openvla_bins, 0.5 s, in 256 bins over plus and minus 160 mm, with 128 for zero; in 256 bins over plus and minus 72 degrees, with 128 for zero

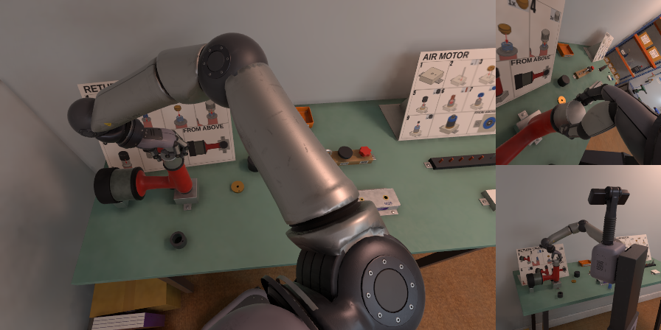R -193 -25 610, 0 55 84, 95 -27 17, 41, tips 13 12 105, 20 65 106, 5 65 106, -9 34 55. Base. Head -37 57. Camera 716, 0 -55 -84

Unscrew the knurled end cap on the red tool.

128 128 128 128 128 128 70 132 159 112 126 103 122 127 104 120 128 128 126 128 128 128 128 128
